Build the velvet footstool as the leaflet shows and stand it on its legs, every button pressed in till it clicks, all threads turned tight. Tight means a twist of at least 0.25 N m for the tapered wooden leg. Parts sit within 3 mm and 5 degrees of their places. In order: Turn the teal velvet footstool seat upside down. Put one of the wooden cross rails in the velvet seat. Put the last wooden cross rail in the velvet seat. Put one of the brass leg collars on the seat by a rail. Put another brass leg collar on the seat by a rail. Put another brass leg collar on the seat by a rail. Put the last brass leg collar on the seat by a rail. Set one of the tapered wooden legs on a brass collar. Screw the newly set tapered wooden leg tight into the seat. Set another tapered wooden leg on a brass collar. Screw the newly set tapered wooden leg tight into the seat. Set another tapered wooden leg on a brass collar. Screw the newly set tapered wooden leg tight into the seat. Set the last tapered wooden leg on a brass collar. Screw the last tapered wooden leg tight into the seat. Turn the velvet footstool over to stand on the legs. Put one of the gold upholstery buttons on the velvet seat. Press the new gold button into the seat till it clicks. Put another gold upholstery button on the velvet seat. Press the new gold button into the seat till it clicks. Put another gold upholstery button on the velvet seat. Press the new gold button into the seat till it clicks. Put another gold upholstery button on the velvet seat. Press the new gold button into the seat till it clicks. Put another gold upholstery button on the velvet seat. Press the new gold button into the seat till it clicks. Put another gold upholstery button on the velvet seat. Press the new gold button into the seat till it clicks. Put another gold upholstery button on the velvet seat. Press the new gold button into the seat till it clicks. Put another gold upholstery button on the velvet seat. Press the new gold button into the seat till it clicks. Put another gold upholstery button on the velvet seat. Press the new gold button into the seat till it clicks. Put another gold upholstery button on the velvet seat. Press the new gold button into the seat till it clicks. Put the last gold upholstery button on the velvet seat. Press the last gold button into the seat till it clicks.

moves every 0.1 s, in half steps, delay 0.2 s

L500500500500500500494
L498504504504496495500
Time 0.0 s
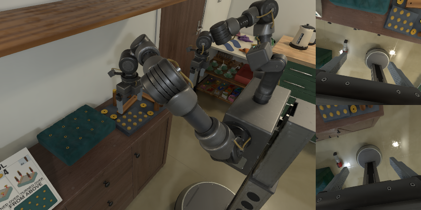C540 R562648484500600500559500581110e627563504 L482650424500600500559500581110e513579369

L494510509509492488500
L488520514518486475500
L480530521528480465500
L476536526533474459500
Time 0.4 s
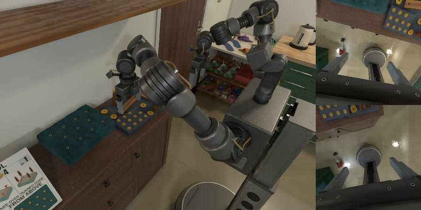C540 R563648484500600500559500581110e627563504 L481651425506600504556493583104e511581368

L475538529537472457500
L476540533540474457500
L477540535542474458500
L475542536544474461500
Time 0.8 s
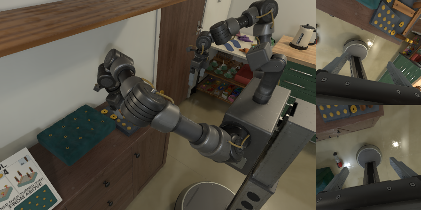C540 R562648484500600500559500581110e627563504 L476658431531590530534460585104e500595361

L475544536545476466500
L477544535543476471500
L480544533541478475500e480632444
L485542533541478480500e490634450
